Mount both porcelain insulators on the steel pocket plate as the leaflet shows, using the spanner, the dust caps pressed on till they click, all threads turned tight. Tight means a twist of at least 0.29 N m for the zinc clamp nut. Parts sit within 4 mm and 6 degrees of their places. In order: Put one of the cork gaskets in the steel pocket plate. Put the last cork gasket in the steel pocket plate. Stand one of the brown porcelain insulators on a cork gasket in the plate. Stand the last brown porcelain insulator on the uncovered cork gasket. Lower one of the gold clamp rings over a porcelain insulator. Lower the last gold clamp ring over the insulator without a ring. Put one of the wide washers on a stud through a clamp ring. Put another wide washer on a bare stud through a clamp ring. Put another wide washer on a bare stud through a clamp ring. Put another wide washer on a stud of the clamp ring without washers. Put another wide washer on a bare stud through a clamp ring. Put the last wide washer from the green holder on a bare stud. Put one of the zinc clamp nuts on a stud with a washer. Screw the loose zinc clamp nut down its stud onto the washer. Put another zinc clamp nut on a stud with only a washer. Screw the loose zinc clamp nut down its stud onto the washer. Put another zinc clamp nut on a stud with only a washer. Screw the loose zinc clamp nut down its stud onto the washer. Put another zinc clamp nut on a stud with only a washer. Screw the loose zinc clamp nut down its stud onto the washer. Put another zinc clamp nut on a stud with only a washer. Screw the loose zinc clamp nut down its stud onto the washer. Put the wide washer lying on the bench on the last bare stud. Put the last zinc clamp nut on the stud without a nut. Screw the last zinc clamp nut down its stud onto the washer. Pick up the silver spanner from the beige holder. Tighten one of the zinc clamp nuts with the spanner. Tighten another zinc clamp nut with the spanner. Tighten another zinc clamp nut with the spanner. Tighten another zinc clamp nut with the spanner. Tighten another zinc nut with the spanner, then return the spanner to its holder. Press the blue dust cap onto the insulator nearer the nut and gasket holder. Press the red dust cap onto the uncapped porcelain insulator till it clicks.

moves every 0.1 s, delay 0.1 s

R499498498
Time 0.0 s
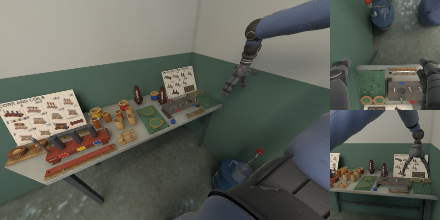C539 R623596423501600500409500458152t500408677i515590678m485590678e649480319 E475538

R499492498
R499482499
R499481498
R499490498
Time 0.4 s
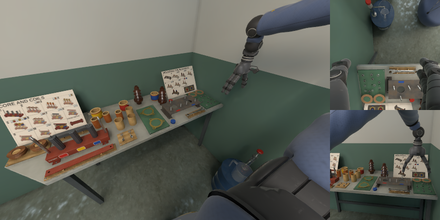C539 R623591423501600500409500458152t500408677i515590678m485590678e648478318 E475538

R500497499
hold
hold
hold
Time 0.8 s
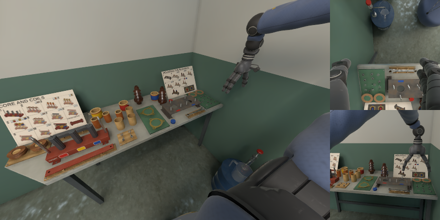C539 R623590423501600500409500458152t500408677i515590678m485590678e647477318 E475538

hold
R498496497
hold
R499497497
hold
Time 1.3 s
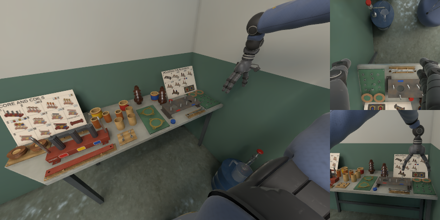C539 R623590423501600500409500458152t500408677i515590678m485590678e648477317 E475538

hold
hold
B500499503
B501495512
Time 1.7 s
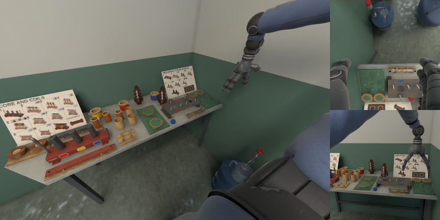C539 R623589423501600500409500458152t500408677i515590678m485590678e648477317 E475538

B501490524
B502486536
B503482546
B504478555
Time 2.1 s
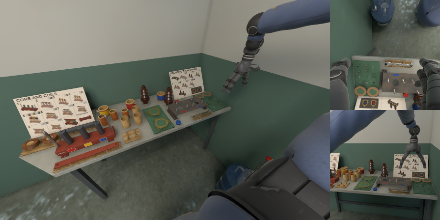C539 R623590423500600500409500458152t500408677i515590678m485590678e649477314 E475538

B505476563
R499498498 B505473570
B505472573
B506471575
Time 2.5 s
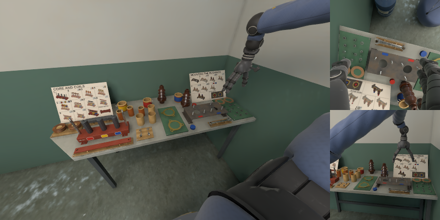C539 R623590423501600500409500458152t500408677i515590678m485590678e647477318 E475538

B506471574
B505472573
B505474567
B504476562
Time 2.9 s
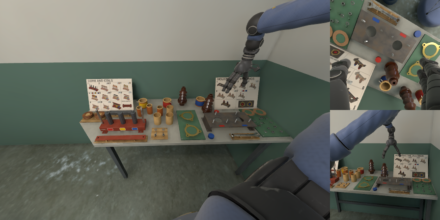C539 R622590422501600499409500458152t500408677i515590678m485590678e648477313 E475538

B503480553
B503483544
B502487533
B501491522
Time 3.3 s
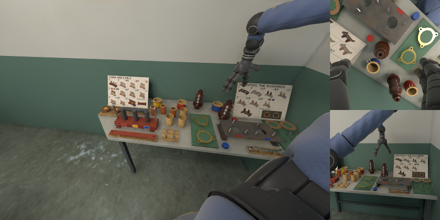C539 R623590422501600499409501458152t500408677i515590678m485590678e648477315 E475538

B501496510
hold
hold
hold
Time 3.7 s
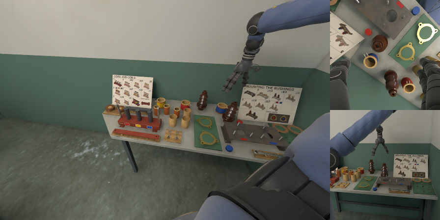C539 R623589422501600500409501458152t500408677i515590678m485590678e648477317 E475538

hold
R500499499 E499500
E484498
E456494
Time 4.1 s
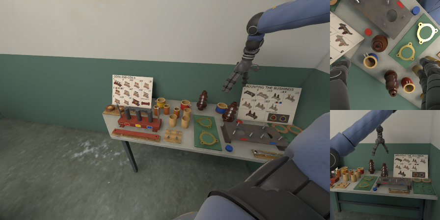C539 R616590427501600500411500455152t500408677i515590678m485590678e644477322 E473538

E422489
E395485
E382483
E387483
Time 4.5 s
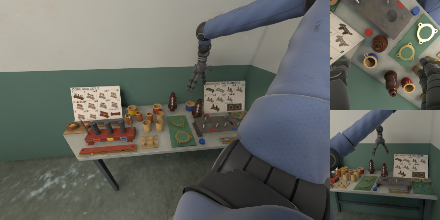C535 R534591454501600500434500425152t500408677i515590678m485590678e599478368 E451535

E407486
E442491
hold
hold
